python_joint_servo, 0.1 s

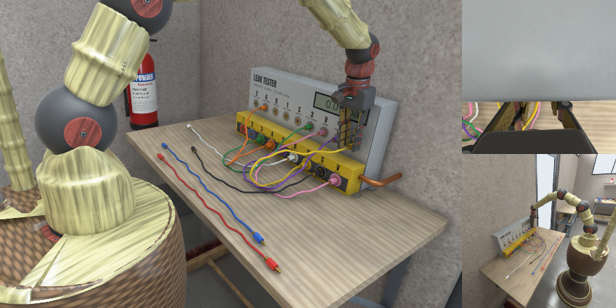R joints 18 31 23 69 1 49 -6, 730 -224 156, 13 -3 -99, -22 -98 0, 27. Torso joints 252. Base. Camera -174 -527 527, 68 59 -43, 66 -75 4
arm.servo_j([0.316, 0.543, 0.393, 1.205, 0.015, 0.861, -0.103])
arm.gripper.move(0.027)
torso.move(0.252)
base.move(0.000, 0.000, 0.000)

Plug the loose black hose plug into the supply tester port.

arm.servo_j([0.312, 0.490, 0.385, 1.234, 0.019, 0.895, -0.128])
arm.gripper.move(0.030)
